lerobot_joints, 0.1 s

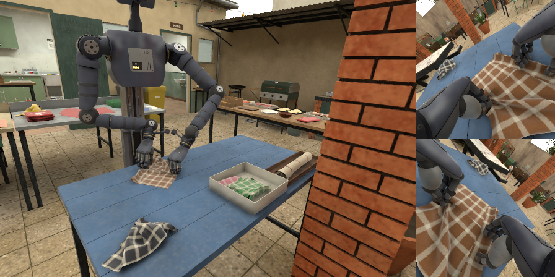R joints -1 11 -72 94 -34 -97 116, 264 -38 17, 6 1 -100, 72 -69 4, 43, tips 15 18 125, 21 76 125, 4 76 125, -13 77 122, -28 78 109. L joints 45 33 -100 86 56 -17 0, 390 45 17, -8 -8 -99, -43 90 -4, 0, tips 13 -48 121, 21 -46 124, 1 -50 125, -13 -47 122, -27 -49 109. Torso joints 893. Base. Camera 1278 -371 529, -77 55 -32, 56 82 4
{"right_j1.pos": -1.4, "right_j2.pos": 10.9, "right_j3.pos": -71.5, "right_j4.pos": 93.5, "right_j5.pos": -34.3, "right_j6.pos": -97.4, "right_j7.pos": 116.1, "right_grip.pos": 45, "right_thumb_x.pos": 14.8, "right_thumb_y.pos": 17.7, "right_thumb_z.pos": 124.8, "right_index_x.pos": 21.0, "right_index_y.pos": 76.0, "right_index_z.pos": 125.4, "right_middle_x.pos": 4.2, "right_middle_y.pos": 76.4, "right_middle_z.pos": 125.5, "right_ring_x.pos": -12.7, "right_ring_y.pos": 76.7, "right_ring_z.pos": 121.7, "right_little_x.pos": -27.7, "right_little_y.pos": 78.3, "right_little_z.pos": 108.9, "left_j1.pos": 44.9, "left_j2.pos": 33.3, "left_j3.pos": -100.3, "left_j4.pos": 85.5, "left_j5.pos": 55.8, "left_j6.pos": -17.0, "left_j7.pos": -0.1, "left_grip.pos": 0, "left_thumb_x.pos": 12.7, "left_thumb_y.pos": -48.3, "left_thumb_z.pos": 121.5, "left_index_x.pos": 21.5, "left_index_y.pos": -46.2, "left_index_z.pos": 124.3, "left_middle_x.pos": 1.5, "left_middle_y.pos": -50.3, "left_middle_z.pos": 125.3, "left_ring_x.pos": -12.8, "left_ring_y.pos": -47.3, "left_ring_z.pos": 121.6, "left_little_x.pos": -27.2, "left_little_y.pos": -48.9, "left_little_z.pos": 109.5, "t1.pos": 893.3, "forward.pos": 0.0, "left.pos": 0.0, "turn_left.pos": 0.0}

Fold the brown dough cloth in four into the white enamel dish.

{"right_j1.pos": -1.4, "right_j2.pos": 10.8, "right_j3.pos": -71.6, "right_j4.pos": 93.1, "right_j5.pos": -34.5, "right_j6.pos": -97.3, "right_j7.pos": 116.3, "right_grip.pos": 47, "right_thumb_x.pos": 15.8, "right_thumb_y.pos": 15.7, "right_thumb_z.pos": 124.8, "right_index_x.pos": 21.0, "right_index_y.pos": 76.0, "right_index_z.pos": 125.3, "right_middle_x.pos": 4.2, "right_middle_y.pos": 76.4, "right_middle_z.pos": 125.4, "right_ring_x.pos": -12.6, "right_ring_y.pos": 76.8, "right_ring_z.pos": 121.8, "right_little_x.pos": -27.6, "right_little_y.pos": 78.5, "right_little_z.pos": 108.9, "left_j1.pos": 45.0, "left_j2.pos": 33.9, "left_j3.pos": -99.7, "left_j4.pos": 86.8, "left_j5.pos": 55.3, "left_j6.pos": -17.9, "left_j7.pos": 0.5, "left_grip.pos": 0, "left_thumb_x.pos": 20.0, "left_thumb_y.pos": -78.9, "left_thumb_z.pos": 102.1, "left_index_x.pos": 17.9, "left_index_y.pos": -25.6, "left_index_z.pos": 112.5, "left_middle_x.pos": 5.1, "left_middle_y.pos": -39.6, "left_middle_z.pos": 119.7, "left_ring_x.pos": -12.8, "left_ring_y.pos": -47.7, "left_ring_z.pos": 121.6, "left_little_x.pos": -27.3, "left_little_y.pos": -48.9, "left_little_z.pos": 109.5, "t1.pos": 893.1, "forward.pos": 0.1, "left.pos": 0.0, "turn_left.pos": 0.0}
